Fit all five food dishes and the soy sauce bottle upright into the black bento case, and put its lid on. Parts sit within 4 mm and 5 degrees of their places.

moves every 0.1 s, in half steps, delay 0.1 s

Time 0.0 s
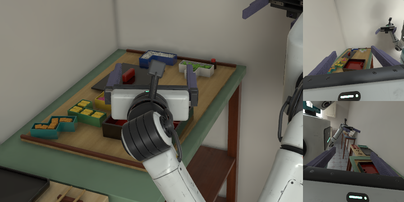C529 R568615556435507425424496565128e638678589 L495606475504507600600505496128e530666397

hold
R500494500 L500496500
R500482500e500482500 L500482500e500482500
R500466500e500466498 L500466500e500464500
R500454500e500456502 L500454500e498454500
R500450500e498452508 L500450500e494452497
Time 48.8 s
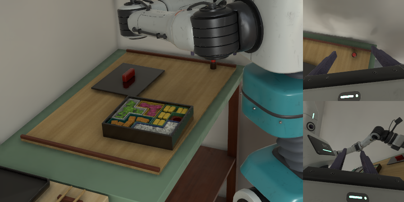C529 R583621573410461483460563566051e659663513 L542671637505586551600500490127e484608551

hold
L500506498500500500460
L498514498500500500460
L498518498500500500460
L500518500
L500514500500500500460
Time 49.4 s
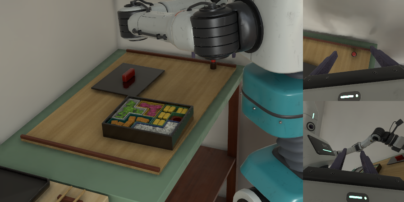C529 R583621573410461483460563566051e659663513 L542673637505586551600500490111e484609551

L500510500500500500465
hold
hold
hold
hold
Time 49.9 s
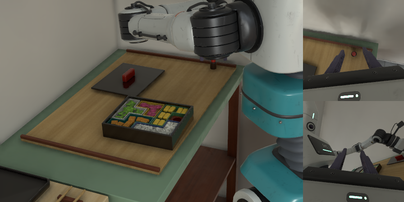C529 R583621573410461483460563566051e659663513 L542676637505586551600500490056e484610551

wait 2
L500500500500500500460
L500500500500500500460
L500500500500500500460
hold
L500500500500500500465
hold
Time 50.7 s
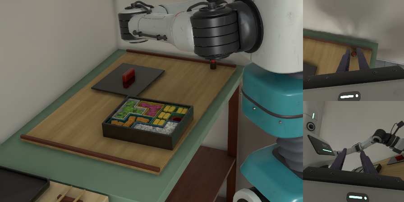C529 R583621573410461483460563566051e659663513 L542676637505586551600500490015e484610551

hold
hold
L500484500
L500458500
L493436482500508502500
L485428452500522502500
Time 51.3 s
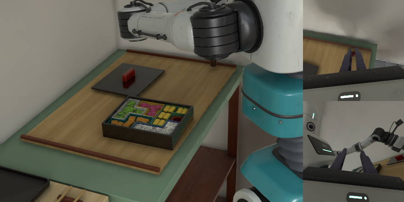C529 R583621573410461483460563566051e659663513 L542673637505586551600500490013e484608551

L473444421500538500500
L463472397498556500500
L460492382498568500500
L461498376498578500500
L461502374498584500500
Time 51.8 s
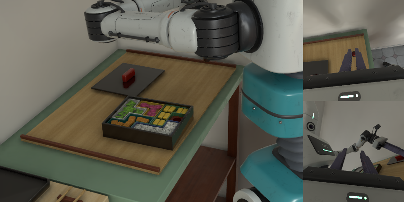C529 R583621573410461483460563566051e659663513 L535659614524586546587501451013e463603532

L461502374496586499500
L461500376496586499500
L459502376498586500500
L456502371498584500500
L452502368498582500500
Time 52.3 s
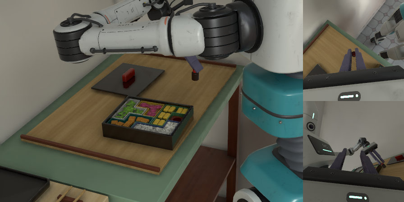C529 R583621573410461483460563566051e659663513 L524659581549586515527501404013e452603507

L452502370498574500500
L451504374496564501500
L456508392496548501500
L467516420498528500500
L479516451498514500500
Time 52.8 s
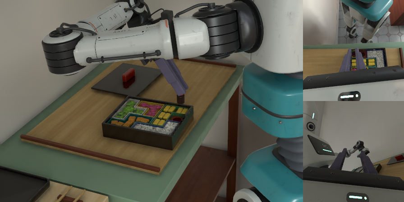C529 R583621573410461483460563566051e659663513 L512660547548586483466501406013e449601490

L490512478
hold
hold
L500502502
hold
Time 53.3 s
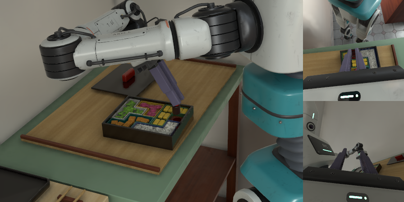C529 R583621573410461483460563566051e659663513 L509663541547586480460500408013e450601485

L500500500
L502502500
L502504500
L502508498
L502512498
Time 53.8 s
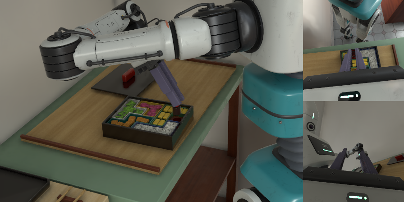C529 R583621573410461483460563566051e659663513 L510663541547586480461500408013e450601485

L500512500
L500512500
L500512500
L500510500
L500510500
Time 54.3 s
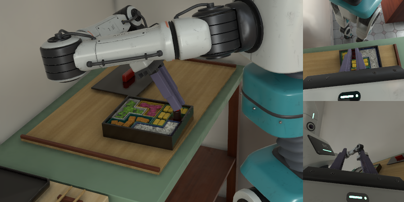C529 R583621573410461483460563566051e659663513 L510667541547586480461500408013e450602485

L500512500
L500512500
L500510500
L500510500e499496504
L500512500
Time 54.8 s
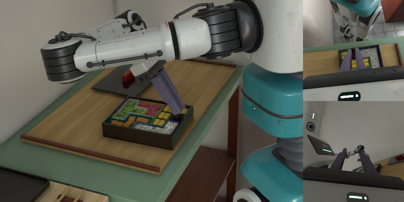C529 R583621573410461483460563566051e659663513 L510670541547586480460500408013e450603485

L500510502
L500510500
L500512500
hold
hold
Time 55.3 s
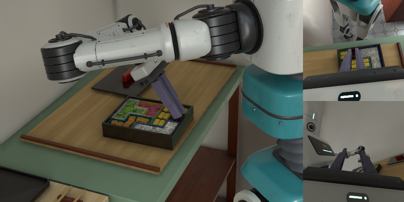C529 R583621573410461483460563567051e659664513 L510673541547586480461500408013e450603486

hold
L500500500500500500540
hold
hold
hold
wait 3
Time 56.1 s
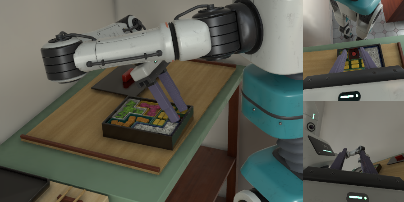C529 R583621573410461483460563566051e659664513 L510673541547586480461500408053e450603486

hold
L497494504
L492476519500494502500
L481464543501484506500
L462474580500464510500
L448488612499446514500
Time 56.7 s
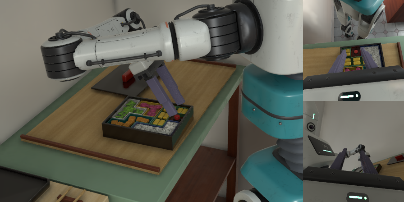C529 R583621573410461483460563567051e659664513 L508669545546587482466499406053e449602487

L442496627501430516500
L442502629503420515500e502490533
L441502627506414509500
L439500627508414502500
L438500629511414496500
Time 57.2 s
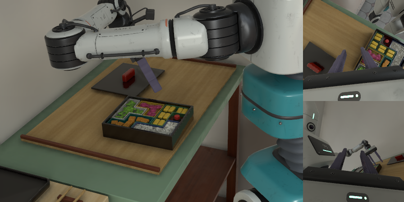C529 R583621573410461483460563567051e659664513 L492667578538592511531499405053e450601497

L440500631512418492500
L441500627512430490500
L445506616512446490500
L458516588510466492500
L473522556505482497500
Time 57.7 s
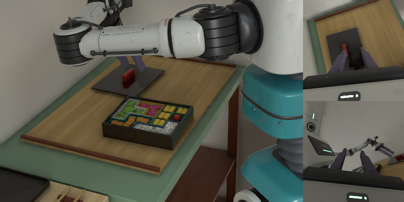C529 R583621573410461483460563566051e659664513 L476667612527587541584500446053e453604509

L487516526504492501500
L497510507
hold
L500502498500500500500
hold
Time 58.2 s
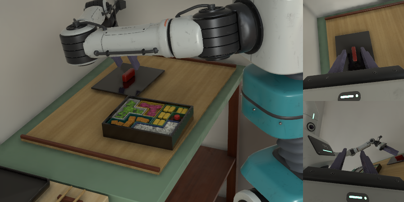C529 R583621573410461483460563566051e659664513 L472671619524586546588500453053e454607514

L500500500
L500502500
L500508500500498500500
L500516498
L500528498
L500532500e502506502
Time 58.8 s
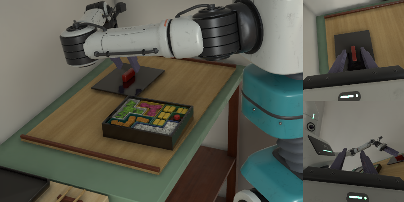C529 R583621573410461483460563566051e659664513 L472673619524586546589500454053e454607513

L500524502
L500512502
hold
hold
L500500500500500500460
L500500500500500500460
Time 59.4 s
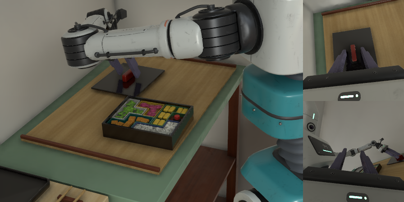C529 R583621573410461483460563567051e659664513 L472678619524586546589500454053e455609514

L500500500500500500460
L500500498500500500460
hold
hold
L500500500
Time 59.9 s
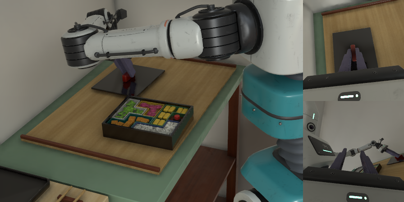C529 R583621573410461483460563566051e659664513 L472678619524586546589500454016e455609514

hold
hold
L500480500
L500452498
L507428477500514500500
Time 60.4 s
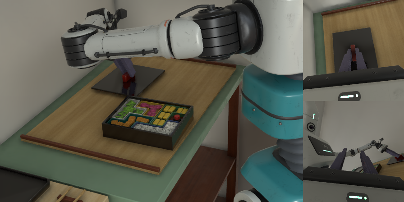C529 R583621573410461483460563566051e659664513 L472677619524586546589500454015e455608514

L515422444500534500500
L521442414500558500500
L525472395500576500500
L526492389500584498500
L525498391498586498500
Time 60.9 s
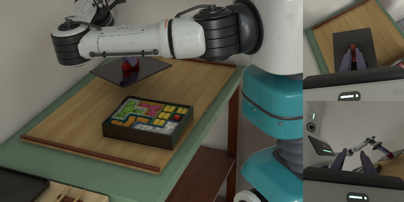C529 R583621573410461483460563566051e659664513 L476662602539586533564501423015e451603504

L523498390498586500500
L522498390500586500500
L521500384500584500500e497492485
L520502378498578500500e495488475
L517506393498558500500
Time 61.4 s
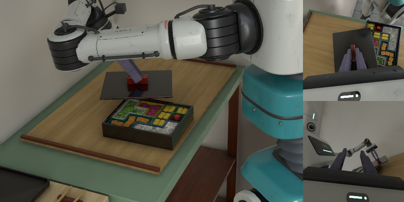C529 R583621573410461483460563567051e659664513 L483661572551586496490501401015e450603500

L511510421498534500500
L505512452498516500500
L501508482
L502504498
hold
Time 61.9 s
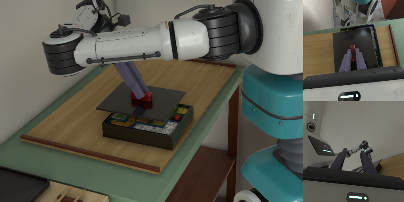C529 R583621573410461483460563567051e659664513 L485663554547586480461500408015e450602492

L500500500
hold
hold
L507502485
L513506466
L517508456498500498500
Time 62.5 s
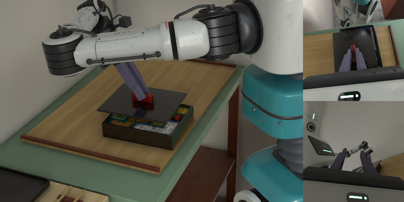C529 R583621573410461483460563566051e659664513 L487664552547586480461500408015e450602491

L517506456
L512508470
L504510489
L500510498
L500510500
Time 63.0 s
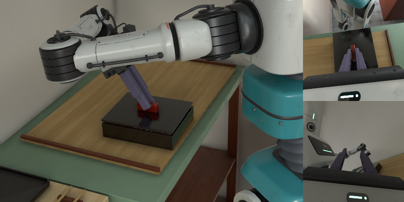C529 R583621573410461483460563567051e659664513 L490667544548585479461500408015e450602483

L500506500
L500504500
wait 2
L500502500500500500540
L500502500500500500540
L500502500500500500540
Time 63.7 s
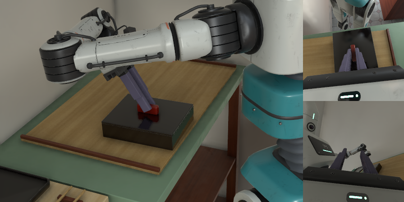C529 R583621573410461483460563566051e659664513 L490668544548586480461500408015e450602483

L500502500500500500540
L500500500500500500532
hold
hold
hold
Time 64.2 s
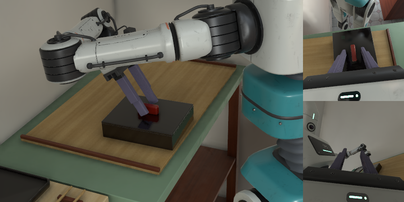C529 R583621573410461483460563566051e659664513 L490668544548586480461500408055e450602484

hold
L500482502
L499456504
L502428521
L504408540
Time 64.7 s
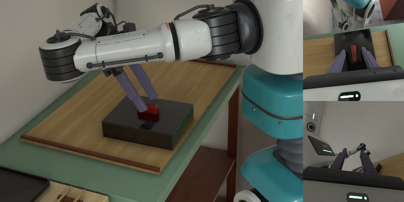C529 R583621573410461483460563566051e659664513 L490664544547586480461500408060e450601484

L506400554
L505402558e503476570
L505420550e505474560
L503442537e505480546
L502468521e503486527
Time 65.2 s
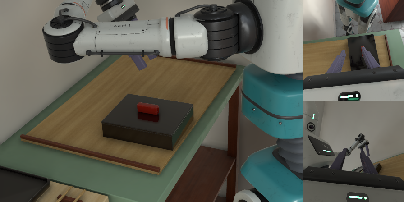C529 R583621573410461483460563567051e659664513 L491639558547586480461500408060e450596498

Le502494511
L500498500
L500500500
hold
hold
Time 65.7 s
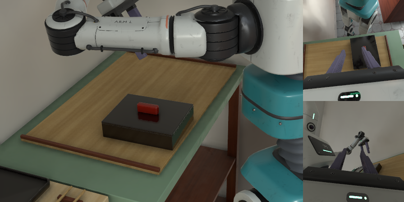C529 R583621573410461483460563566051e659664513 L491634560548586480461500408060e450594502

hold
hold
hold
hold
hold
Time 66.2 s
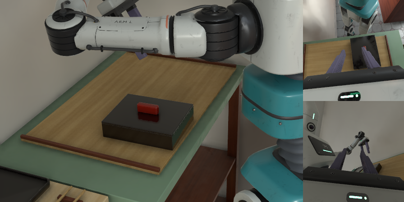C529 R583621573410461483460563567051e659664513 L491634560548586480461500408060e450594502

done
